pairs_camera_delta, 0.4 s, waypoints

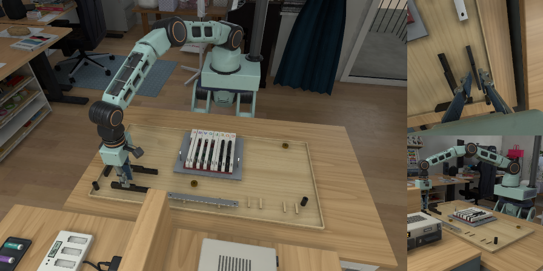R -264 149 884, -1 73 68, -15 67 -73, 22. Base. Camera 779, 0 -74 -68

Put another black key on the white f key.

position x=-1 y=+14 z=+14 rotation rx=-0.1 ry=+0.0 rz=+0.1 grip=+1 | base forward=+0 left=+0 turn_left=+0.0
